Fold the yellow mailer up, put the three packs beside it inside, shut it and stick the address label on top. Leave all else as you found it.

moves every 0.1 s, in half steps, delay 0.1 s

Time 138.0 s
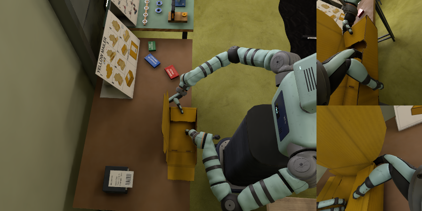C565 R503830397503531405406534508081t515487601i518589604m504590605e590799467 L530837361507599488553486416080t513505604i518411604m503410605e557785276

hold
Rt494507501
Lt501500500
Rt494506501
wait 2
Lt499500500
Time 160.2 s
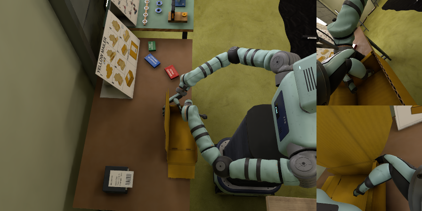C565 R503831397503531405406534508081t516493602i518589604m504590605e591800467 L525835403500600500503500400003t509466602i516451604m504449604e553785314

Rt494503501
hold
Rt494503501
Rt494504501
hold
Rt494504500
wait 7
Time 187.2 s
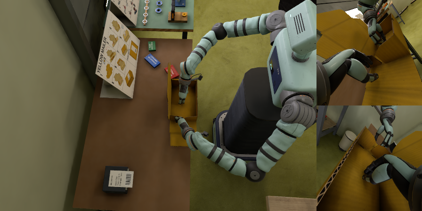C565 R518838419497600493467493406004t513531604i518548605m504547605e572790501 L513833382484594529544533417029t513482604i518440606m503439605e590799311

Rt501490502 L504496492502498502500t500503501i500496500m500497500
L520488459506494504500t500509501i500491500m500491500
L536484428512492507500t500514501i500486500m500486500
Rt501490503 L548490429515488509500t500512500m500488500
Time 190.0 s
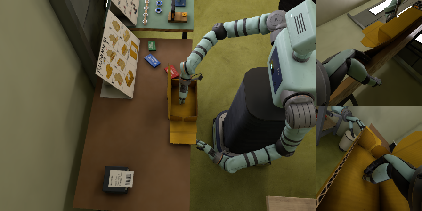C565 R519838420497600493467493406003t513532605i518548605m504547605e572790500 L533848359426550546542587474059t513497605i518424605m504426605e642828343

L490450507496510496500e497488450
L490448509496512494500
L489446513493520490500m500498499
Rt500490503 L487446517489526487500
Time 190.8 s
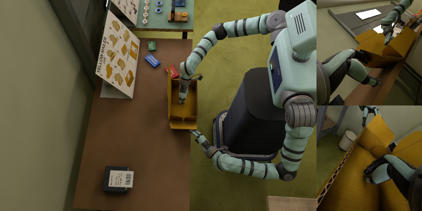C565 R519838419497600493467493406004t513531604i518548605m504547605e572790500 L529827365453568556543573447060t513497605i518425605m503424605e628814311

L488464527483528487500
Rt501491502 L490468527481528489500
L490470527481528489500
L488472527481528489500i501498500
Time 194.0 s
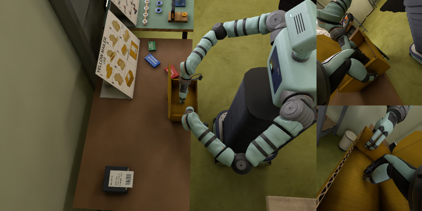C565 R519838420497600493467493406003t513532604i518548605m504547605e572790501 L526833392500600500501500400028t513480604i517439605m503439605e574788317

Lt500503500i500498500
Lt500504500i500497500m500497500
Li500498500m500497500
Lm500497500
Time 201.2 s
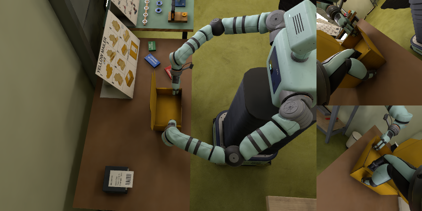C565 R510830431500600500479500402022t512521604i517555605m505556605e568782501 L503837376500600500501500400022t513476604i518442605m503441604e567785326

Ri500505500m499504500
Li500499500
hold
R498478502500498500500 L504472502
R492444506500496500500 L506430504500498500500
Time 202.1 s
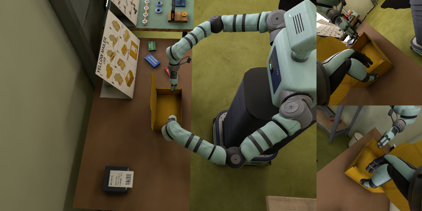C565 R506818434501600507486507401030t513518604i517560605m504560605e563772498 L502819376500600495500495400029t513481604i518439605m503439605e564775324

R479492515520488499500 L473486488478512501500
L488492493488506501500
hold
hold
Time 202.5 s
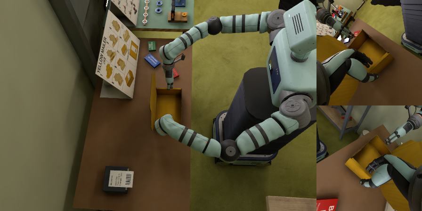C565 R502817437501599517493517402030t513518604i517560605m504561605e561769493 L497817373499598483493483402030t513482604i518439605m503439605e560771328

R504496502
hold
R502500502 L502500502
R502512502 L502512502
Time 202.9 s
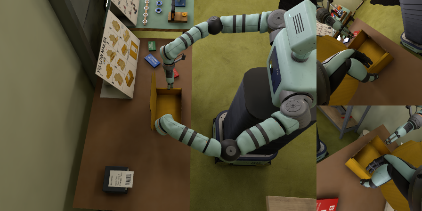C565 R502817437501599517493517402030t513518604i517560605m504561605e561769493 L497817373499598482493482402030t513482604i518439605m503439605e560771329

R504524502 L502526502
R504526502 L504526502
R504520502 L504520500
R502520504
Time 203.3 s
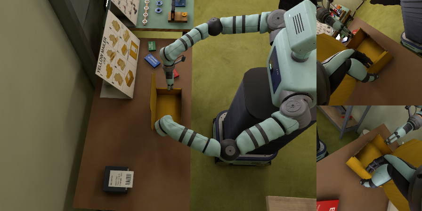C565 R502820437501599516493516402029t513518604i517558605m504560605e562771492 L498821374498599483494483402028t513482604i518440605m503442604e560773330

Ri501503501 Lm500496502
R500518506504500498500i501504501m500502501 L500514498i500499500m500495503
Ri502505502 Lm500494503
Ri502506502 Lm500493504
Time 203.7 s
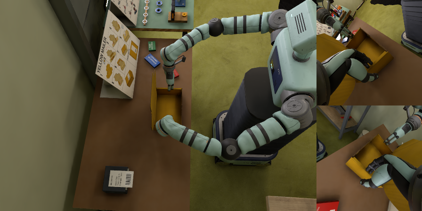C565 R502821436501599516493516401028t513518604i517557604m504559604e561772491 L498821374498599484494484402027t513482604i518440605m503443603e560774330

Rm499503502 Lm500492504
R500512506t500497500i502510502m499507502 L500508494t500503500i499496501m500488505
R507484516504502500500t500495500i502514502m499510502 L505480488498498498500t500505500i499493500m500483505
R514456525502506500500i502515501m499511501 L515452483500494500500m500482504
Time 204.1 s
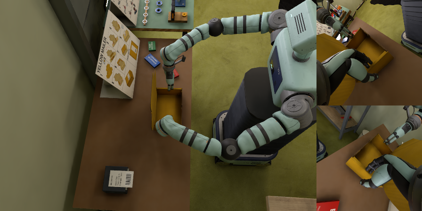C565 R503820438502599516492517402036t513516604i519565606m503564606e562771494 L498820373499599483494483402035t513484604i517436606m504436606e560773328

R524452539498516502500i500506500m500505500 L523450479504482502500i500497500m500489501
R541464556494528504500i499497499m500499499 L532464472506472502500i501501500m500503499e532484440
R550472567492534504500i498494499m501496499 L540472468508468502500m500507498
R550476573492536502500 L542476463508466502500m500507498
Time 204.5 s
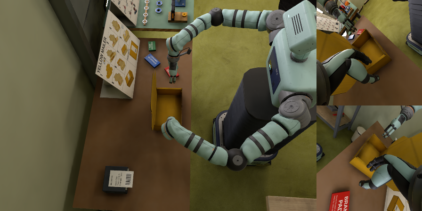C565 R510812449501599513473513404042t513513604i518567605m503567605e569769513 L504812367500599487513487402042t513487604i518434605m504431606e568769314

R547478575490536501500 L538478460510464501500
R547478575490534501500 L538480460510464501500
R547480575492534502500 L538478460510466501500
R549478575492536502500 L540476460510466501500
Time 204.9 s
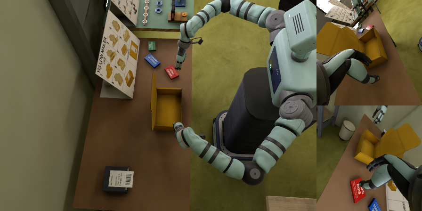C565 R520808465501600506448505415041t513513604i517566605m504566605e584766533 L512807358500600494540495408040t513487604i518434605m504434605e581766300

R548476573490536503500 L542478461508466502500
R546480567492532502500 L538480464508468502500
R529488542496518500500 L523486479506482500500
hold
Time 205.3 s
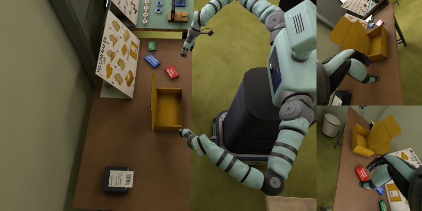C565 R529803478499600500431499428041t513513604i517566605m504566605e599760544 L520803351499600500558500419040t513487604i518434605m504434605e593760292

hold
hold
L502498500500500500500
R506496502
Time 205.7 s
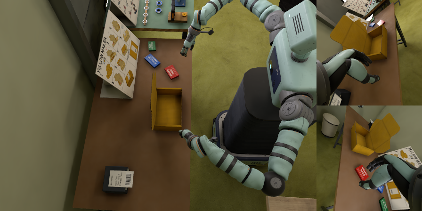C565 R528804478500600500431500428041t513513604i517566605m504566605e598760544 L519804351500600500559500419040t513487604i518434605m504434605e592760292

B503503500
B511512499
B520523498
B528532497
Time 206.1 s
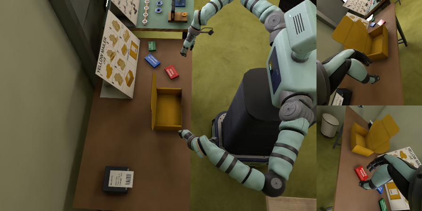C565 R525804475499600499431499428041t513513604i517566605m504566605e594761539 L515803348500600499558500419040t513487604i518434605m504434605e587760287

B532536497
B532535497
B526529497
B516519498
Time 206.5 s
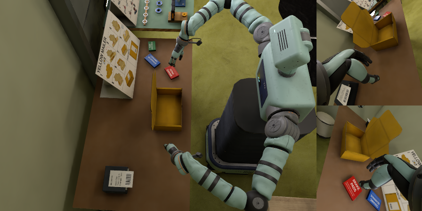C565 R508804460501600501430501429041t513513604i517566605m504566605e581760526 L497805332501600501557500418040t513487604i518434605m504434605e572760274

hold
hold
hold
hold
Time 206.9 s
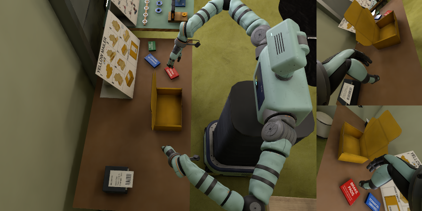C565 R510803460499600500430500429041t513513604i517566605m504566605e580760525 L499803333500600500557500418040t513487604i518434605m504434605e570760272

hold
hold
hold
hold
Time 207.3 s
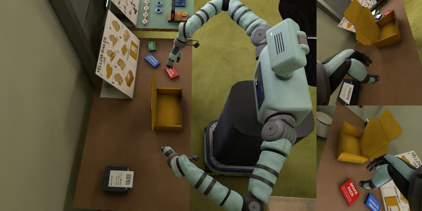C565 R508804459500600500430500429041t513513604i517566605m504566605e579760524 L497804332500600500557500418040t513487604i518434605m504434605e570760272

hold
hold
R497522516500512500500t500496500i500504500m500505500
R494544531500526500500t500490500i500510500m500510500
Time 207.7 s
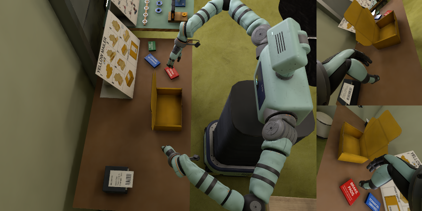C565 R508806461500600500427500431042t513512604i517566605m504567605e580761525 L497804332500600500557500418040t513487604i518434605m504434605e570760272

R497550536500530500500t500485500i500515500m500515500
R499550538500528500500i500512500m500512500
R497550538500528502500
R497548534500528502500t500497500
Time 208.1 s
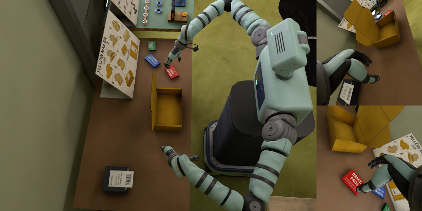C565 R507818469500600500414500449071t513498604i517581605m504581605e585765526 L497804332500600500557500418040t513487604i518434605m504434605e570760272

R499528520500518500500
hold
R502498500
hold
hold
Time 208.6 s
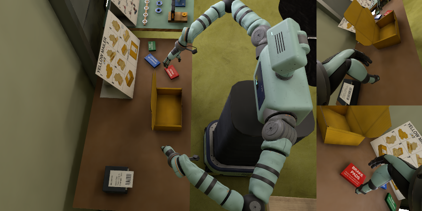C565 R507822472500600500410500456073t512497605i517582605m504582605e586767526 L497804332500600500557500418040t513487604i518434605m504434605e570760272

hold
hold
R502496498
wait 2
R502498500
hold
R500514496
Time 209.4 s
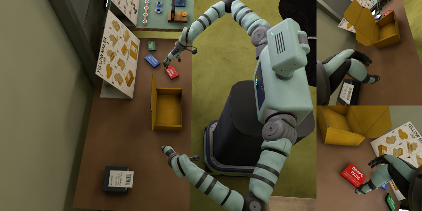C565 R506822472500600500410500456073t512497605i517582605m504582605e586767526 L497804332500600500557500418040t513487604i518434605m504434605e570760272

R497540488
R497556486500502500500
R497556488
R498546494
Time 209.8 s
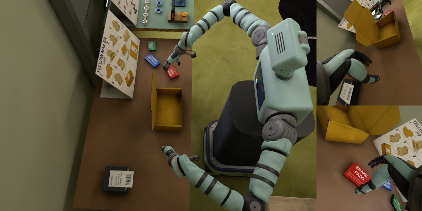C565 R505832469501600500410500457073t513497605i517582605m504582605e584775523 L497804332500600500557500418040t513487604i518434605m504434605e570760272

R502534498
R504520500
hold
R502500500
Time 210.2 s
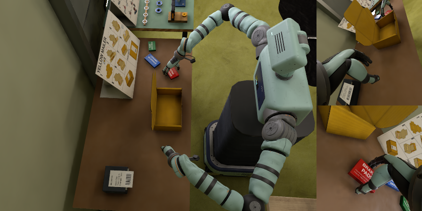C565 R505839469500600500410500457073t513497605i517582605m504582605e584778522 L497804332500600500557500418040t513487604i518434605m504434605e570760272

hold
Rt500505500i500494500m500494500
Rt500511500i500488500m500489500
Rt500511500i500487500m500488500
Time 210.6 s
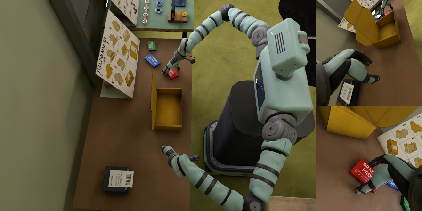C565 R505839469500600500410500457067t513500605i517578605m504579605e584778522 L497804332500600500557500418040t513487604i518434605m504434605e570760272

Rt500511500i500488500m500488500
Rt500502500i500496500m500488500
Rt501511500i500494500m500499500
Rt501525497i500488499m500497499
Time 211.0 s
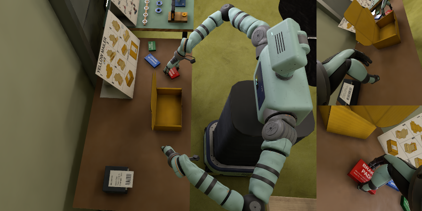C565 R505839469500600500410500457052t513504605i517568605m504568606e584778522 L497804332500600500557500418040t513487604i518434605m504434605e570760272

Rt502535493i500482497m500494498
Rt502532493m500491497
Rt502532492i499478495m500488497
hold
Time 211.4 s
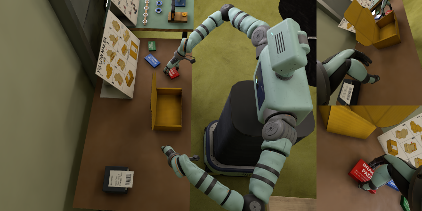C565 R505839469500600500410500457049t513509605i518569605m504570605e584778522 L497804332500600500557500418040t513487604i518434605m504434605e570760272

hold
hold
R501452492
R503408480500502502500
R501402458500506500500
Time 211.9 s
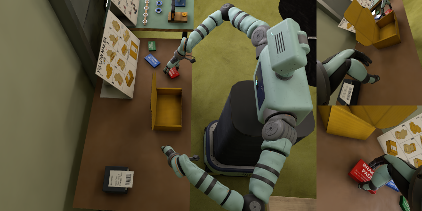C565 R505832468500600500410500457048t512508604i517568605m503569605e583773523 L497804332500600500557500418040t513487604i518434605m504434605e570760272

R495414436500510500500
R490432419500512500500
R487448409500512500500
R489466401500512500500
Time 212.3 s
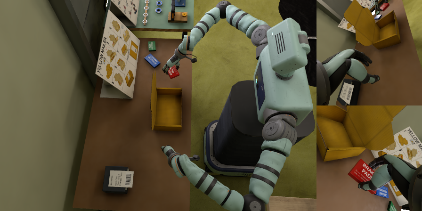C565 R503815452500600500406500465048t512508604i517568605m503569605e571771517 L497804332500600500557500418040t513487604i518434605m504434605e570760272

R488480397500514500500
R488490397500512500500
R490496394500510500500
R490500394500512502500
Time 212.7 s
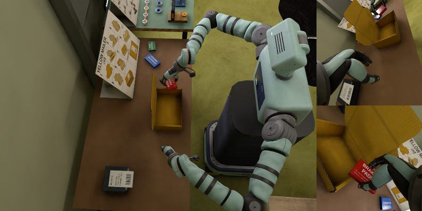C565 R500812429500600500403500474048t512508604i517568605m503569605e555774499 L497804332500600500557500418040t513487604i518434605m504434605e570760272

R489506399498512502500
R492532412498508500500
R495560432500506500500
R497582462
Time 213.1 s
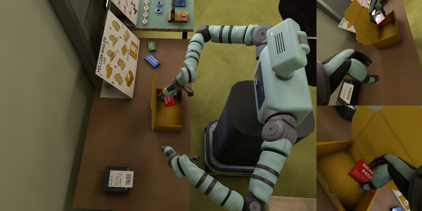C565 R498818408501600501402501482048t512508604i517568605m503569605e547780480 L497804332500600500557500418040t513487604i518434605m504434605e570760272

R501592490498500502500
R504576504
R504554506
R502528504
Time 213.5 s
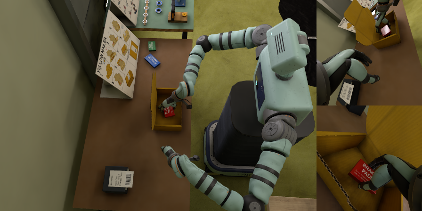C565 R497835404500600500402500482048t512508604i517568605m503569605e550789478 L497804332500600500557500418040t513487604i518434605m504434605e570760272

hold
hold
hold
hold
